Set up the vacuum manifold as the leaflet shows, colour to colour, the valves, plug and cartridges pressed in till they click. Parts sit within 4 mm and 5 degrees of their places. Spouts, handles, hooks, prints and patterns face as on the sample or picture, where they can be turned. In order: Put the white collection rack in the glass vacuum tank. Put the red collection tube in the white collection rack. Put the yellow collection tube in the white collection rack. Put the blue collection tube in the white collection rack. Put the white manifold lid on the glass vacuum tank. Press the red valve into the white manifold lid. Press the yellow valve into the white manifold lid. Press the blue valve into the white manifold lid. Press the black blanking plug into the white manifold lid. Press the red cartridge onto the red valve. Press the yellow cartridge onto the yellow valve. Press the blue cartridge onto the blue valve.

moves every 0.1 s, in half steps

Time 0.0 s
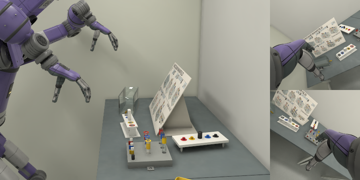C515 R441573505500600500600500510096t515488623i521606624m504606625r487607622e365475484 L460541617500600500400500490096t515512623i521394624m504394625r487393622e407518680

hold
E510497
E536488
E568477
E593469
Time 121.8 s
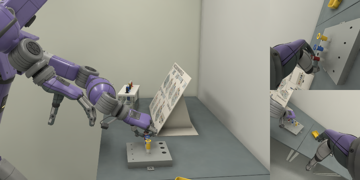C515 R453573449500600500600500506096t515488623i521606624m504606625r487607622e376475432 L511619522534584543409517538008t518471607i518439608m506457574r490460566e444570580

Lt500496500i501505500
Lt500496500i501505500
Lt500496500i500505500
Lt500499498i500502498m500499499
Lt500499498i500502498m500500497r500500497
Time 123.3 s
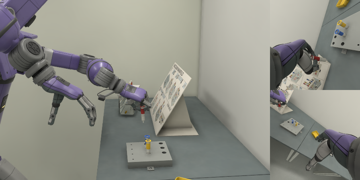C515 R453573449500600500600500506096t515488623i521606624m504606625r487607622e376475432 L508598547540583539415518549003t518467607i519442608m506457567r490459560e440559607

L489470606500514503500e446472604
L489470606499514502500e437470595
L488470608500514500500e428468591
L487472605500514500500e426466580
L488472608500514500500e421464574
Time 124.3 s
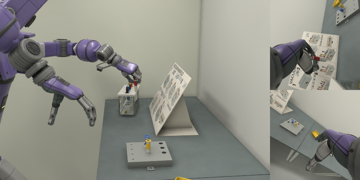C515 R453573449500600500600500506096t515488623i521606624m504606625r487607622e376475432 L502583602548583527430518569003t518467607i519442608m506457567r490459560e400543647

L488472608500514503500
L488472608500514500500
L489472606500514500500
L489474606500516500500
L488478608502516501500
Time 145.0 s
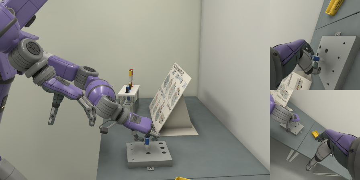C515 R453573449500600500600500506096t515488623i521606624m504606625r487607622e376475432 L512619512534583544409517538019t517477606i517430608m506456574r490460566e444569569

Lt501495500i500505500
hold
Li500505500
Li501505500
Lt500499500i501505500
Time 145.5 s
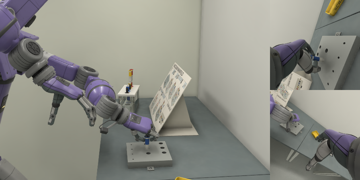C515 R453573449500600500600500506096t515488623i521606624m504606625r487607622e376475432 L512619512534583543409517538010t518472606i518437608m506456574r490460566e444569569

Lt500498500i501505500
Lt500496500i500505500
Lt500496500i500505500
Lt500496500i500503500
Lt500500499i500501499
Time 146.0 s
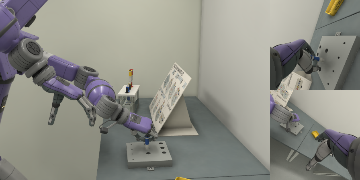C515 R453573449500600500600500506096t515488623i521606624m504606625r487607622e376475432 L512619512534583544409517538004t517468607i518442609m506457574r490460566e444569569

Lt500499499i500503498m500500498r500500498
L502498501i501503498m500500497r500500497
L502488501t501497499i501503499m500500497
L499472502m500500497r500500497
L498458509500502500500t500498499i500503499m500500497
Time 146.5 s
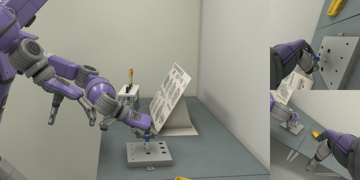C515 R453573449500600500600500506096t515488623i521606624m504606625r487607622e376475432 L512615512534583543409517538003t518467606i519442608m507456570r490460562e445568570

L497446520500504500500m500500497r500499498
L493444547500508500500r500499498
L487446575500510500500e502470598
L484454593500512500500e492470613
L484460600500514500500e480472619
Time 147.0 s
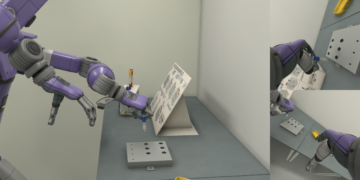C515 R453573449500600500600500506096t515488623i521606624m504606625r487607622e376475432 L509601529538583540413518546003t518467607i518442608m507456568r490459560e446561590

L483466601500516500500e468474618
L483468604502516501500e457474615
L484470603500516503500e448474608
L483472601499514502500e440472602
L483472604500514500500e431468598
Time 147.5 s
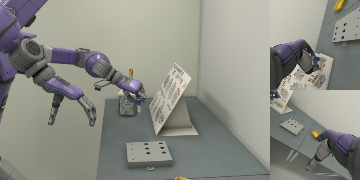C515 R453573449500600500600500506096t515488623i521606624m504606625r487607622e376475432 L504593557544583534421518559003t518467607i518442608m507456568r490459560e433553621

L483472604500516500500
L483470604500516500500r500500501
L483472604500516500500
L484474603500516500500
L483472604500514500500
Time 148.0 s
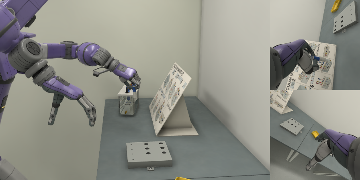C515 R453573449500600500600500506096t515488623i521606624m504606625r487607622e376475432 L500585585549583527431518570003t518467607i518442608m507456568r490459560e410546642

L483472604499514502500
L483474604500516503500
L483476607502516501500
L485476605500516500500
L485478605500516500500
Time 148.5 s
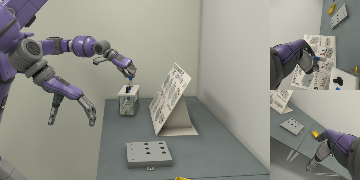C515 R453573449500600500600500506096t515488623i521606624m504606625r487607622e376475432 L495578614552583519442518579003t518467607i518442608m507456568r490459560e390540650

L483480604500516500500
L483490594500516500500r500500499
L485502581500514500500
L493514554
L497520525502504501500
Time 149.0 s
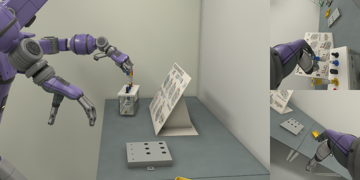C515 R453573449500600500600500506096t515488623i521606624m504606625r487607622e376475432 L492577634554583513451518585003t518467607i518442608m507456568r490459560e383540651

L498514509
hold
hold
hold
L500506500
L500510500
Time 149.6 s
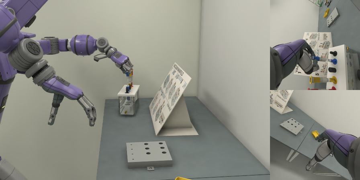C515 R453573449500600500600500506096t515488623i521606624m504606625r487607622e376475432 L492579635553584513451517586003t518467607i518442608m507456568r490459560e383540651

L500514500
L500514500
L501514498
L501518498t500500499i501502499r500500501
L503522500t501500500i500501500r500500501
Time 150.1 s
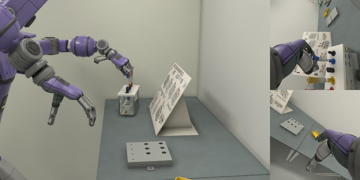C515 R453573449500600500600500506096t515488623i521606624m504606625r487607622e376475432 L492582635554583513451518586003t517467606i518442608m507456567r490459560e383541651

L503522500t501501500i500500501r500500499
L500520500t501502500i500499500r500500499
Lt500503501i500498500
Lt500502501
L500518503
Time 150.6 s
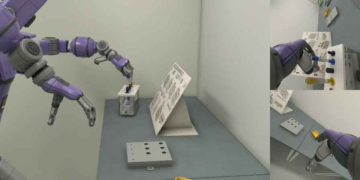C515 R453573449500600500600500506096t515488623i521606624m504606625r487607622e376475432 L492582635554583513451518586008t518470607i518439608m507456566r490459559e384541651

Lt500499500
L500522503m500501502
L500526503
L500526503m500501502
L499532502m500501503e502496501
L499536502
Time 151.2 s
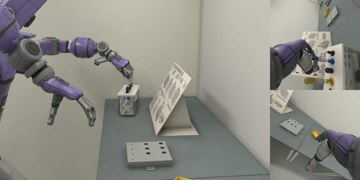C515 R453573449500600500600500506096t515488623i521606624m504606625r487607622e376475432 L492584634555583513451519585007t518469607i518439608m507456565r490459559e384540651

L499540504t500499500
L498542506m500502504
Lm500502504
hold
hold
L499534504t500504500i499494500m500503506r500500501
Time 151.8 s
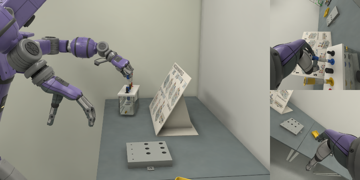C515 R453573449500600500600500506096t515488623i521606624m504606625r487607622e376475431 L492584634555583513451519585007t518469607i518439608m507455565r490459559e384540651

L499526504t500507499i499491499m500503508r500501504
L499520504t499509500m500501509r500501505
L499514502t499504500m499500511r500501505
L498506499m499500512
L498500499t500499500m499499512
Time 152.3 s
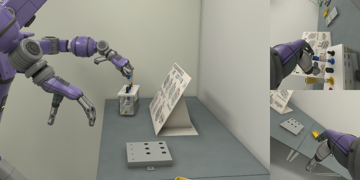C515 R453573449500600500600500506096t515488623i521606624m504606625r487607622e376475432 L492583635553583513451518586018t517476606i517430607m506458572r490460565e384540651

L500498500m500499511
L500494500
L500482500m500500505
L498470499m500499500
L498454499m500500495
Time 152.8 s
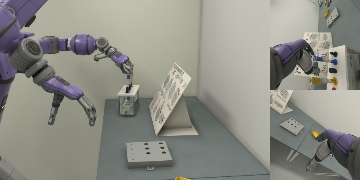C515 R453573449500600500600500506096t515488623i521606624m504606625r487607622e376475432 L491577635553584513451517586018t517476606i517430607m506457582r490460565e383539651

L496442499
L478444499m500501496
L457456498m500501498
L438472497m500499496
L429486495m500499497
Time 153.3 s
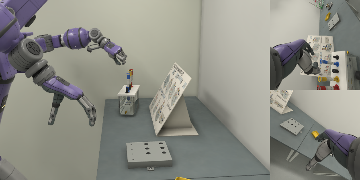C515 R453573449500600500600500506096t515488623i521606624m504606625r487607622e376475432 L481565634553583514451517586018t517476606i517430607m506457575r490460565e375537652

L444496496
L465500497
L486500499
hold
hold
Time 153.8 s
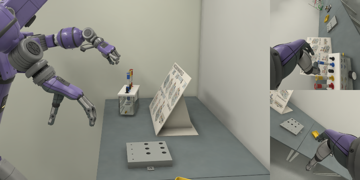C515 R453573449500600500600500506096t515488623i521606624m504606625r487607622e376475432 L474565633553584514451517586018t517476606i517430607m506456574r490460565e366537652

hold
hold
hold
hold
hold
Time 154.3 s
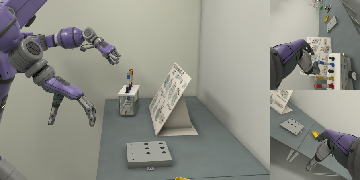C515 R453573449500600500600500506096t515488623i521606624m504606625r487607622e376475432 L474565633553584513451517586018t517476606i517430607m506456574r490460565e367537652

done
